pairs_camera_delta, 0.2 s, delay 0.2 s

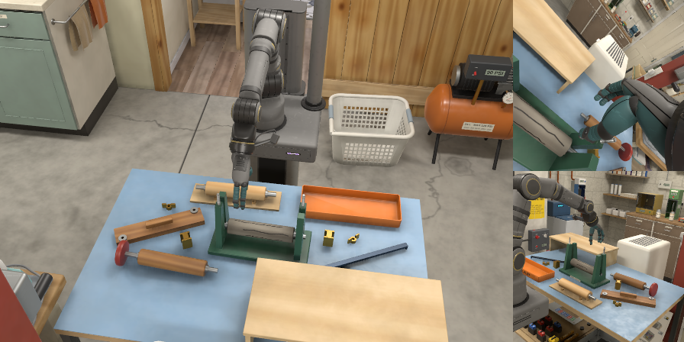R -35 64 1321, -1 73 68, -19 66 -72, 54, tips 12 6 105, 20 73 106, 5 73 105. Base. Camera 2024, 0 -73 -68

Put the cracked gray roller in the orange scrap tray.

position x=+46 y=+75 z=+90 rotation rx=+0.2 ry=+0.5 rz=-0.5 grip=+1 thumb thumb_x=+0 thumb_y=+0 thumb_z=+0 index index_x=+0 index_y=+0 index_z=+0 middle middle_x=+0 middle_y=+0 middle_z=+0 | base forward=+0 left=+0 turn_left=+0.0
